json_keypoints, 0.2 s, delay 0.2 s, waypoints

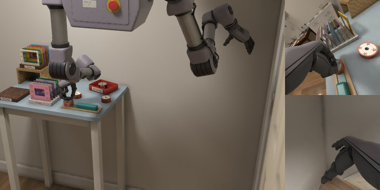R 535 -443 341, 46 15 -88, 13 -99 -10, 96, tips 15 -12 123, 26 105 124, 5 106 125, -16 106 122, -40 102 103. L 310 374 52, 0 -1 -100, 15 -99 0, 18, tips 15 -29 124, 22 -62 125, 5 -63 125, -12 -43 55, -28 -40 51. Base. Camera -1211 -495 816, 88 27 -40, 29 -96 1
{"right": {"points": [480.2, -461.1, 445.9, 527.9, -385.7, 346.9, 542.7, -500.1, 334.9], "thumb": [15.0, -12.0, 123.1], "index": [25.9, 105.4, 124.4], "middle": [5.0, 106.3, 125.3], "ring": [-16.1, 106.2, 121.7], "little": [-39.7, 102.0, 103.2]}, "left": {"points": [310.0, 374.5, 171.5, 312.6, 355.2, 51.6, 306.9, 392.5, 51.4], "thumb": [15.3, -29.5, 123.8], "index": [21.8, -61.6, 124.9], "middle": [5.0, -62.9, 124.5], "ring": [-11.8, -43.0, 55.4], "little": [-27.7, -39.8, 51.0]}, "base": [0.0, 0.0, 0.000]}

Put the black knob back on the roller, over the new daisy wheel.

{"right": {"points": [480.1, -461.1, 445.7, 528.0, -385.8, 346.7, 542.8, -500.2, 334.8]}, "left": {"points": [309.0, 369.9, 169.5, 300.3, 361.3, 49.6, 317.6, 377.6, 49.5], "thumb": [15.9, -45.3, 119.0], "index": [21.8, -54.9, 122.9], "middle": [5.0, -54.3, 121.1], "ring": [-11.7, -43.1, 55.3], "little": [-27.3, -39.1, 51.5]}, "base": [0.0, 0.1, 0.000]}
